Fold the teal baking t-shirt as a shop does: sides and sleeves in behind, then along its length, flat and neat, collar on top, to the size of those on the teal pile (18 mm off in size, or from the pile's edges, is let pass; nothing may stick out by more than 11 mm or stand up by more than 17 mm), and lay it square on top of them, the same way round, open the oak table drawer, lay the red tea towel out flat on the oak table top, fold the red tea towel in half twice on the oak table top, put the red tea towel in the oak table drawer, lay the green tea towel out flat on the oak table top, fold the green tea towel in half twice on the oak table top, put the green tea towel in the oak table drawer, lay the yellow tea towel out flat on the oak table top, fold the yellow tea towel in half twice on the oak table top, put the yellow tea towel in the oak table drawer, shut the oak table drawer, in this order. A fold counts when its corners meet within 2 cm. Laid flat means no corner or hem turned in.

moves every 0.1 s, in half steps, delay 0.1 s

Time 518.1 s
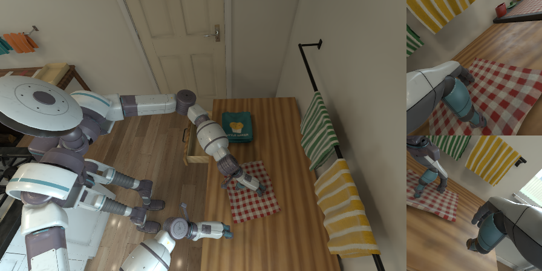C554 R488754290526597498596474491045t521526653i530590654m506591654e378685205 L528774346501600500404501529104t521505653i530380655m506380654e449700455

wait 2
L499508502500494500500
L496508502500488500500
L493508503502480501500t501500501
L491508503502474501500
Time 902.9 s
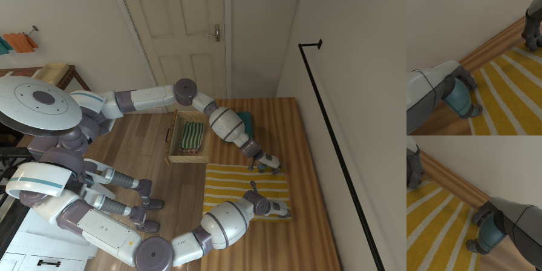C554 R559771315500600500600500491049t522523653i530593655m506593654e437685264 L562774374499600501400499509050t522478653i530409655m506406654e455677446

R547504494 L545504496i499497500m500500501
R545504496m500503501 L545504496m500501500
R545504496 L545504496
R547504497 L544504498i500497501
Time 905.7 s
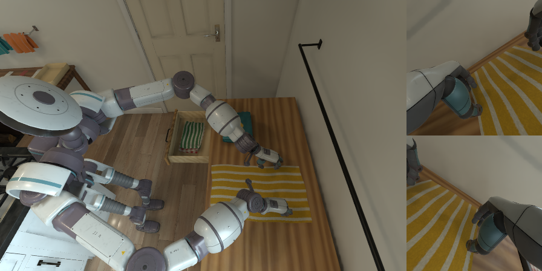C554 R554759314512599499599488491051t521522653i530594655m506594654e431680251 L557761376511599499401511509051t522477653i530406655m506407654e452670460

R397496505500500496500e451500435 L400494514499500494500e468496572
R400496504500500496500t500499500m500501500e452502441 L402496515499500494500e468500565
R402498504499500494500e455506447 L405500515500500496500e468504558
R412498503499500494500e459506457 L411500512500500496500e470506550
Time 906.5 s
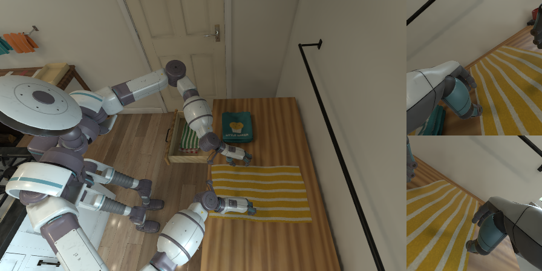C554 R514757316522597498597478491054t521521653i530595655m506595654e411681228 L517759382522598498403522508052t521478653i530406655m505406654e438671486

R431510503500500496500e470512476 L432512509500500496500e480514528
R431514503499500497500t500499500i500501500e471514479 L432514509499500494500e479516525
R434514503498500496500e474514481 L432514509499500494500e480518523
R434516503499500494500e475516484 L434516510502500494500t500501500m500499500e481520521
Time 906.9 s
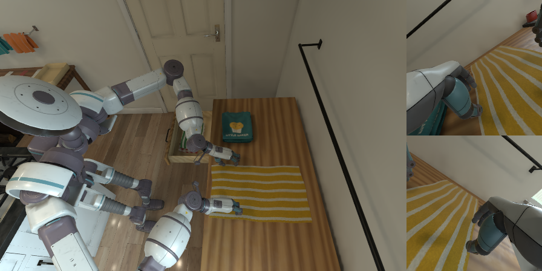C554 R499759317527596498596473491055t521520653i530596655m506596654e404684222 L502761383527596497404527508052t521478653i530406655m505406654e434674492

R434518503499500494500e475518484 L435520508502500494500e482524517
R437518505500500496500t500499500m500501500e475518487 L436520507499500494500e483524515
R437522505500500496500e477522488 L436524507499500494500e484526514
R443522504499500494500e478520490 L442522505502500494500e488528511
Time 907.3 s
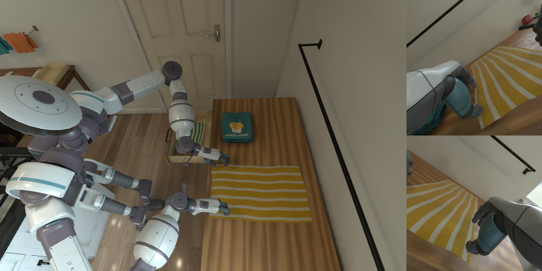C554 R485762318531595498595469491056t521520653i530596655m506596654e399688219 L488764385532595497406532508053t521479653i530406655m505405654e429679496

R448520502 L451520506500500496500e488524507
R461516501499500497500i500501500 L461518506500500496500e491518506
R470516502 L469516504e493514503
R484508502 L483508501
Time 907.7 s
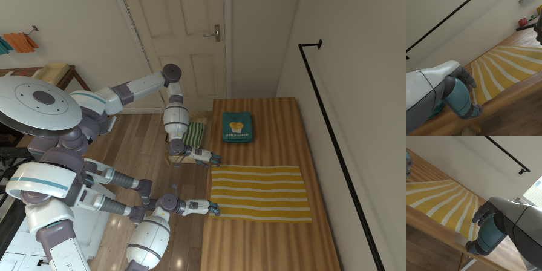C554 R474766319534594497594466491057t521519653i530597655m506597654e394692217 L477768387536593497407536508053t521479653i530406655m505405654e427684498

R493504500500500500500 L493504500500500500500
hold
R500500500
hold
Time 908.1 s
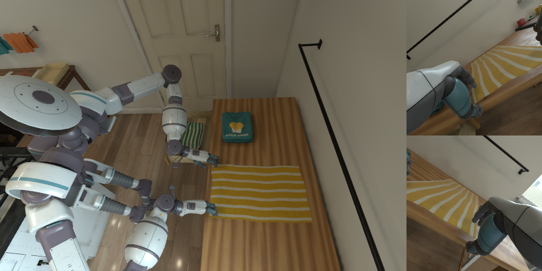C554 R472767319535594497593465491058t521519653i530597655m506597654e394693217 L475769387537593497407537508053t521479653i530406655m505405654e426685498

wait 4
R499504502 L500504500
R499508502 L500510500
R500516500 L500516500
R501520498 L502520501
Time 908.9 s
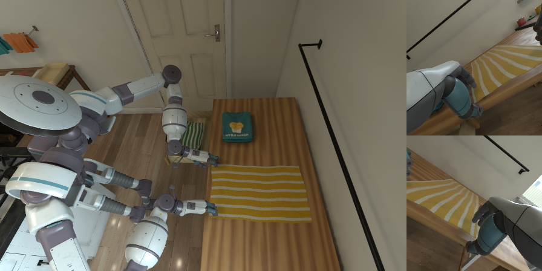C554 R472769319535594497593465491058t521519653i530597655m506597654e394694217 L475771387536593497407537508053t521479653i530406655m505405654e426687498

R498522499 L502522501
R500522500 L500520500
R500520500 L498518499e503506495
R500516500 L500516500e505502496
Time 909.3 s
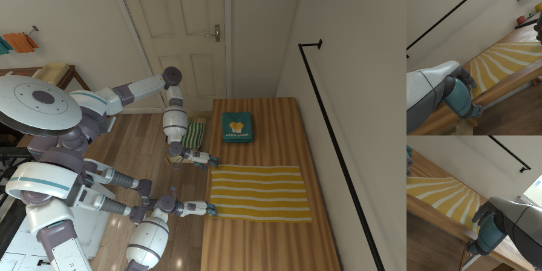C554 R472773319535594497593465492058t521519653i530597655m506597654e393696218 L475775387536593497407537508053t521479653i530406655m505405654e426689498

R500512500 L501512498
R500508500 L501508498
R500508500
hold
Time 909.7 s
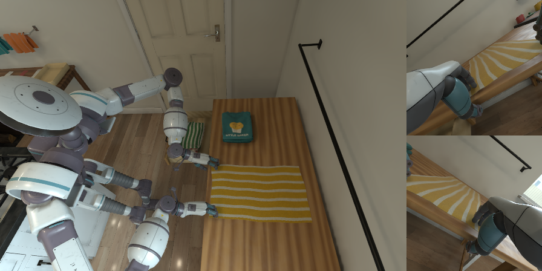C554 R472775319535594497593465492058t521519653i530597655m506598654e393697218 L475777387537593497407537508053t521479653i530405655m505405654e427690497

Li500499500
Rm500500501
Rt500502500i500498500m500499501 L500504500t500498500i500502500m500501500
R497506501500500500500i500499500m500500501 L497504501499500497500t500497500
R496506500499500497500t501507500i500496500m500498500 L497504501499500494500t500492499i500506499m500502500
